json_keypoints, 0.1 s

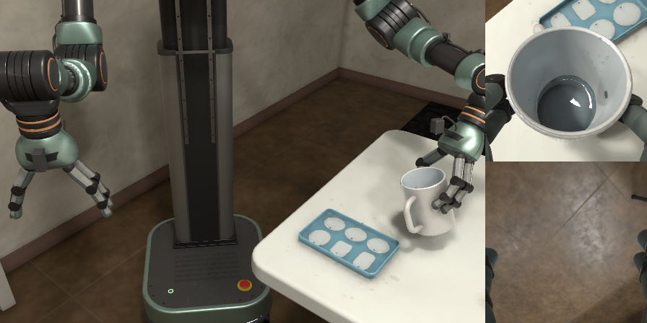R 544 -237 156, 0 0 -100, 0 100 0, 126, tips 0 -75 146, 12 74 147, -12 74 147. L 515 426 112, 27 -51 -81, -96 -14 -24, 72, tips 0 46 145, 12 -43 147, -12 -43 146. Camera 1181 -4 632, -84 9 -53, 11 99 0
{"right": {"points": [544.3, -236.6, 275.7, 544.1, -309.9, 155.8, 544.1, -163.8, 155.5], "thumb": [0.0, -74.9, 145.6], "index": [11.5, 73.6, 146.7], "middle": [-11.5, 73.6, 146.7]}, "left": {"points": [482.2, 487.6, 209.3, 470.9, 419.7, 100.8, 559.2, 432.1, 122.6], "thumb": [0.0, 45.6, 145.3], "index": [11.5, -43.4, 146.6], "middle": [-11.5, -43.2, 146.4]}}

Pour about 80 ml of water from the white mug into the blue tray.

{"right": {"points": [544.0, -236.8, 275.7, 544.0, -310.0, 155.8, 543.9, -163.9, 155.6]}, "left": {"points": [434.4, 534.5, 203.4, 418.1, 446.7, 114.3, 493.9, 459.8, 121.1], "thumb": [0.0, 9.2, 136.5], "index": [11.5, -14.5, 141.6], "middle": [-11.5, -14.2, 141.4]}}
